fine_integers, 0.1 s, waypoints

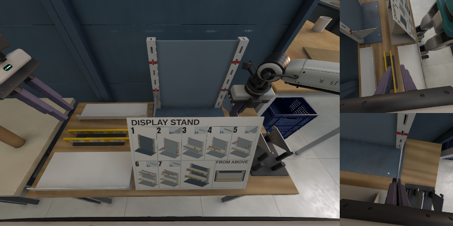R 512 -278 133, 16 0 -99, 1 -100 0, 3. L 405 317 279, 1 -34 -94, -100 -1 0, 28. Base. Head 0 51. Camera 147 0 592, 63 0 -78, 0 -100 0
51160,-27760,13262,-31313,-111,-2523,258,40550,31709,27875,20457,-20234,3644,2758,0,0,0,-19,8893

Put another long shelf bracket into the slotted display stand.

52539,-27363,12958,-31320,49,-2681,20,40504,31696,27901,20625,-20144,3657,2758,-4,0,0,-41,8882
